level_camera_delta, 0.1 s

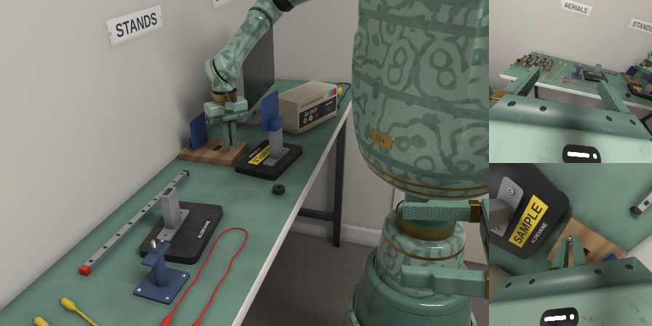R -78 505 1077, 0 100 0, -92 0 -39, 10. L 167 310 375, -94 12 32, 32 2 95, 110. Base. Camera 567, -3 47 88, 100 7 0

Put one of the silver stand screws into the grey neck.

R494490481501502499490 L500500500 B500500500
